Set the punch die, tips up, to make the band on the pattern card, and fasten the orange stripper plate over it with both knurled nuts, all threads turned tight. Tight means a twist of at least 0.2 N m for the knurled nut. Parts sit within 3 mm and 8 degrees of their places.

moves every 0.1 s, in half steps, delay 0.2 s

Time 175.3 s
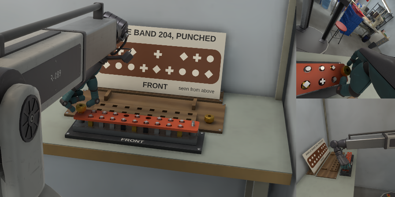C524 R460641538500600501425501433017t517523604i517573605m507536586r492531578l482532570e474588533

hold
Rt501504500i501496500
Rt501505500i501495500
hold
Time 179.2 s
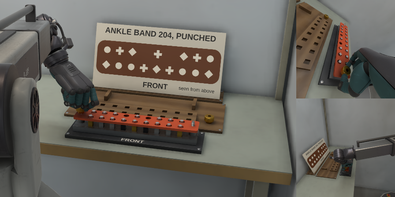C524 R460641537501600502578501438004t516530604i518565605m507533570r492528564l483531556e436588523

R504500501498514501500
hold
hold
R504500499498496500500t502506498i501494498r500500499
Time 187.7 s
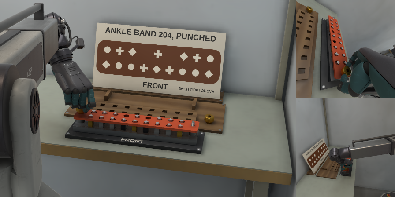C524 R460641537500600500570500428006t517528604i518566605m507532570r492528566l483531557e440588529

R504498499500408500500t498495500i499505500m500500501r500500501
R504498499502398499500t498493501i499506500m500501508r500500503l499501504
R505500497502394499500t500496500m500501511r499502506l499500508
R502500499502392500500t501499500m499503512r499502508l499500510
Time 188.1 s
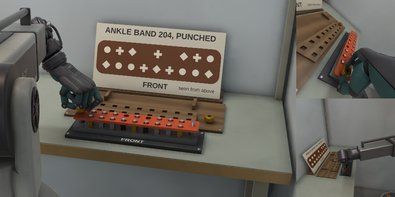C524 R460641537500600500598500481011t516525605i517570606m507532570r493528566l483531557e435588516

R502500499502392500500t501501499m499503509r499501506l500500506
R504500499502394500500r500500505
R504498501502394500500m500501503r500501503l500501502
R504498501502396500500m500501502l500501502
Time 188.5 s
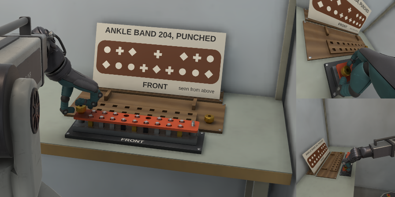C524 R461641537500600500582500557017t517522604i517573606m506535584r492530575l482531566e440588495

R504498501501400502500r500501502l500501504
R505500503501406502500
R505500503503404503500l500500502
R503500503501400502500
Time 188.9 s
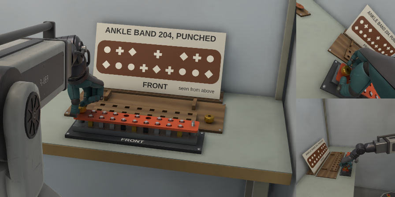C524 R461641537501600499520500598017t517523604i517573606m506536586r492531578l482532570e454587484

R503498505501396504500
R501498504501394504500
R501498504499392504500
R501498502499392504500
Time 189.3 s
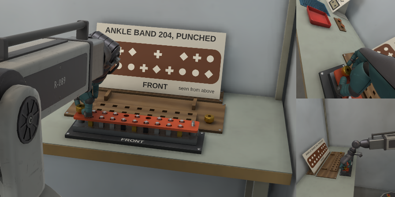C524 R461641537501600500447500585017t517523604i517573606m506536586r492531578l482532571e470587489

R501500502499392504500
R501500502498394501500
R500500502498394501500
R500498500498390501500
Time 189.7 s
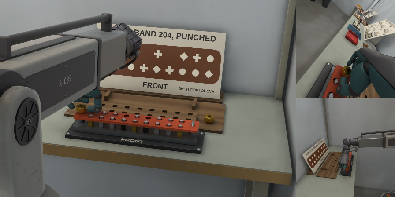C524 R461641538501600502402500520017t517523604i517573606m506536586r492531578l482532571e481588508

R500498500496398501500
R502498500496418499500
R502498500498444500500
R502498500498474501500
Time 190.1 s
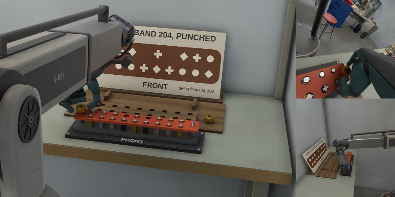C524 R460641538500600501415501447017t517523604i517573606m506536586r492531578l482532571e478588528

hold
hold
Rt500501500i500498500
Rt501505500i501495500
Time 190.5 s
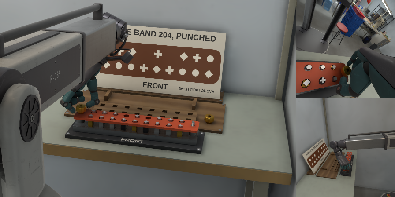C524 R460641538500600500426500433017t517523604i517573606m506536586r492531578l482532571e474589534

Ri501495500
Ri501495500
Rt500502500i500495499
Rt500502500i500495499
Rt500502500i500500499
Rt500503500
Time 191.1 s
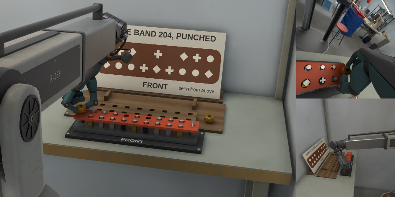C524 R460641538500600500426500433008t517528604i518567606m506536586r492531578l482532571e474589534

Rt500502499i501495498m500500499r500500498l501500499
Rt501506497i502490496m500498496r500499496l501499497
R500498498500502500500t501509495i502487494l502499496
R502498500500516500500m500498496r500499496l502499496
R504498501500536500500t501512495i502488494m500498496r500499496l502500496
R504498499500556500500m500499496r500499496l501499496
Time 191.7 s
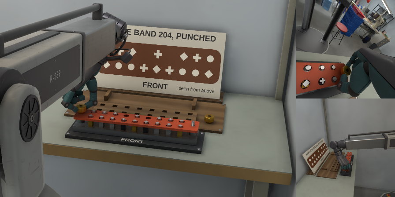C524 R460641538500600500425500434006t518529604i518565605m506534583r492530575l483531567e474589534

R504498499500572500500m501499496r500499496l501499496
R504500501500590500500m501499496r500499496l501499496
R504500501502604500500m500499496r500499496
R504500499501608502500m500499496r500499496l500500498
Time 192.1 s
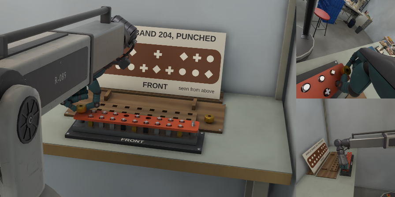C524 R460641538501600500403501475004t517529604i518565605m507533578r492529571l484530562e479588526

R505500497501610502500m500499496r500499496
R505500497502612500500
R503500497502610500500m500500497r500500497l500501499
R503500497502610500500
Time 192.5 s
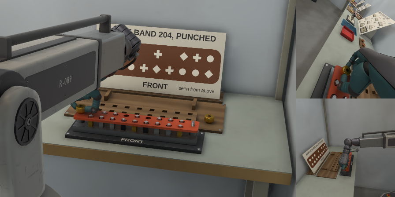C524 R461641538500600500415500552004t517529604i518565605m507531573r492528567l483530559e481588505

R503500497502610500500
R503498497502604499500m500501499r499501498l500501500
R503498497502598499500
R501500496502594499500
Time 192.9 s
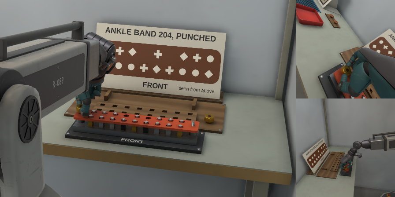C524 R461641537499600499480501598004t517530604i518565605m507532571r492528565l483531557e468587488

R500500498502594499500
R500500498500598498500
R500500498501604496500
R500498498501608496500
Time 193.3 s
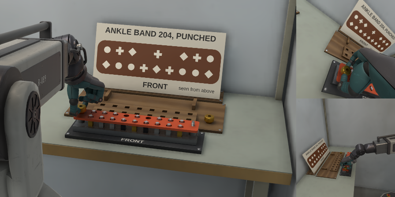C524 R461641537498600500549501587004t517530604i518565605m507532570r492529565l483531557e452587485

R500498500500610498500
R500500500499610498500
R500500500499612498500
R501500502499610498500
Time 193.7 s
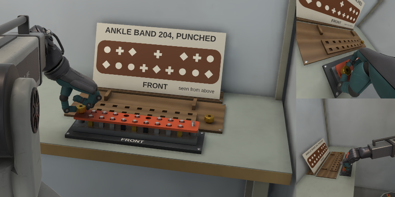C524 R460641536499600502597501525004t517530605i518565605m507532570r492529565l483531557e438588497

R501500502498610500500
R502500500498602500500
R502500500498586500500
R502498500498562501500
